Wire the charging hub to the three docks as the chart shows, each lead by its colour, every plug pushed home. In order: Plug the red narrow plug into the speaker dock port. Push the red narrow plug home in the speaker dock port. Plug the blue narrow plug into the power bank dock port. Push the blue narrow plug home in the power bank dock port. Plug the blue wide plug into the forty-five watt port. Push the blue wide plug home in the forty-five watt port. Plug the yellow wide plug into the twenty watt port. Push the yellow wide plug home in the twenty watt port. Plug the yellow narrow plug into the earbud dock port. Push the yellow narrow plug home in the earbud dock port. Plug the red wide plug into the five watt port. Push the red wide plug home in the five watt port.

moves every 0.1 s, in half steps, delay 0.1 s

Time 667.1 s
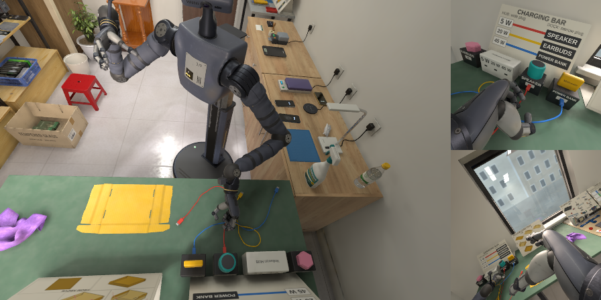C554 R421607419575536444445487417096t515488623i521606624m504606625r487607622l472604602e382672483 L523711309444567450433500575016t517475606i517431608m507457574r490460566l479461559e590678405

L538500518498536504500e562422517
L536498517498536504500
L535498519498538504500
L537500520499538502500
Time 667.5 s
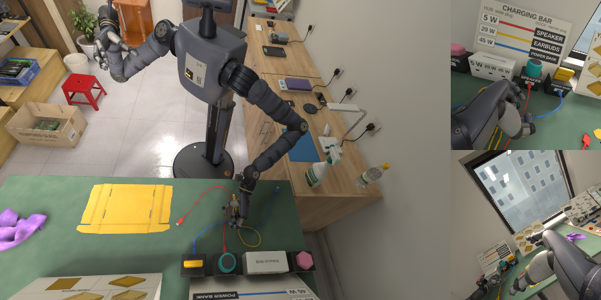C554 R421607419575536444445487417096t515488623i521606624m504606625r487607622l472604602e382672483 L530711314431565467457500590016t517475606i517431608m507457574r490460566l479461559e604661409

L535498519499538502500
L535498519499538502500
L528496512498530504500
L515496506498520504500e505476493
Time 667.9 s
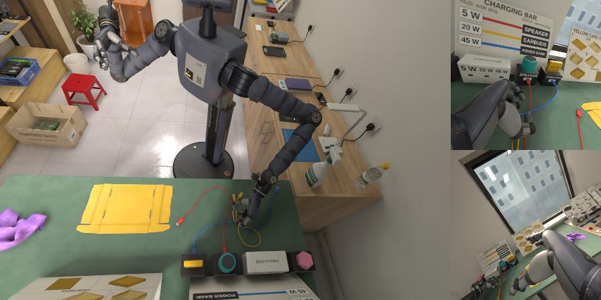C554 R421607419575536444445487417096t515488623i521606624m504606625r487607622l472604602e382672483 L538710319424564487484500599016t517475606i517431608m507457574r490460566l479461559e611644407

L510500506500512500500e501498503
L510504508502510496500e501502507
L510502506501508498500
L509500504500508500500
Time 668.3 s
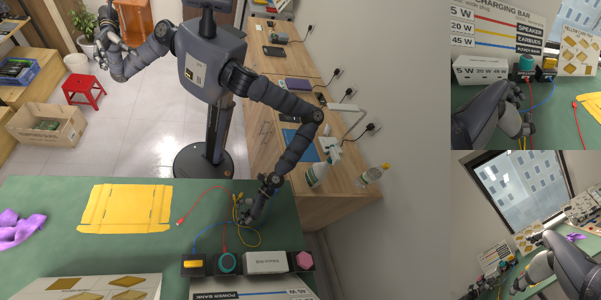C554 R421607419575536444445487417096t515488623i521606624m504606625r487607622l472604602e382672483 L540710321423564495494500600016t517475606i517431608m507457574r490460566l479461559e611641406

L509500504500510500500
L510498506500510500500
L518498510500518500500
L529498514500530500500
